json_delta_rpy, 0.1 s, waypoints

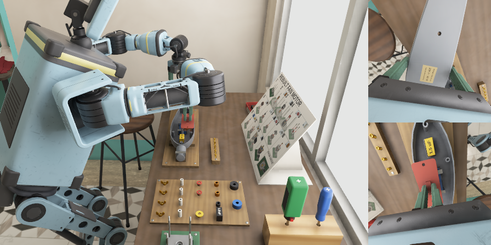R 490 -105 85, -1 -1 -100, -81 59 1, 11. L 596 122 126, 0 0 -100, 22 -98 0, 100. Base. Camera -166 -1051 716, 49 72 -49, 83 -56 0

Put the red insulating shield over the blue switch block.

{"right": {"position": {"x": -10.2, "y": 21.3, "z": -1.5}, "rotation": {"roll": 0.6, "pitch": 0.1, "yaw": 0.1}, "grip": 0.07}, "left": {"position": {"x": 0.1, "y": 0.0, "z": 0.6}, "rotation": {"roll": -0.4, "pitch": -0.2, "yaw": 0.0}, "grip": 0.82}, "base": {"forward": 0.1, "left": 0.1, "turn_left": 0.0}}
